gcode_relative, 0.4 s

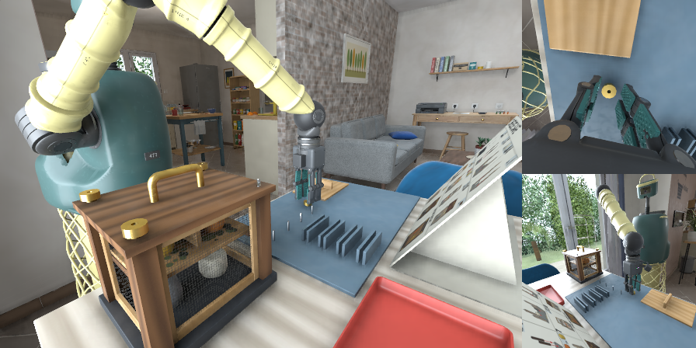R 731 126 46, 0 0 -100, 93 -37 1, 36. Base. Camera 970 -546 328, -49 82 -29, 86 50 -3

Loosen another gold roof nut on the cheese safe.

G91 G1 X-15.7 Y-46.0 Z64.3 A0.1 B-0.2 C-28.0 S35.9
